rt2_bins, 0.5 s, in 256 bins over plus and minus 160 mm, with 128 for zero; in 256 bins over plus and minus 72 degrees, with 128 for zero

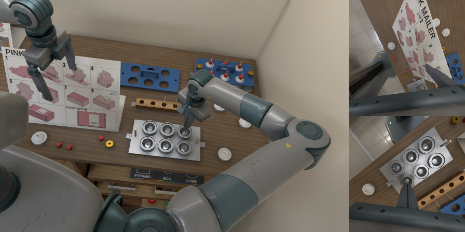R 565 -223 89, 0 0 -100, 50 87 0, 1. L 435 200 290, -1 0 -100, 100 0 -1, 128. Base. Camera 25 -244 950, 54 8 -84, 32 -94 12

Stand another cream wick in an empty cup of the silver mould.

0 128 128 131 128 128 128 219 128 128 128 128 128 128 0 128 128 128
